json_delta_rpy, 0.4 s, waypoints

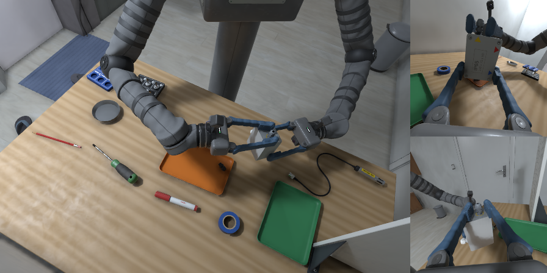R 495 -35 980, 8 100 2, 100 -8 -1, 27. L 477 -8 883, 18 -98 0, -98 -18 0, 69. Camera 791 -312 1517, -49 16 -86, 16 98 10

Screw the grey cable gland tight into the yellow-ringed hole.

{"right": {"position": {"x": 0.1, "y": 0.0, "z": 9.0}, "rotation": {"roll": -0.2, "pitch": 0.0, "yaw": -0.1}}, "left": {"position": {"x": -0.3, "y": 0.0, "z": 0.2}, "rotation": {"roll": -0.1, "pitch": -0.1, "yaw": -0.1}, "grip": 0.47}}
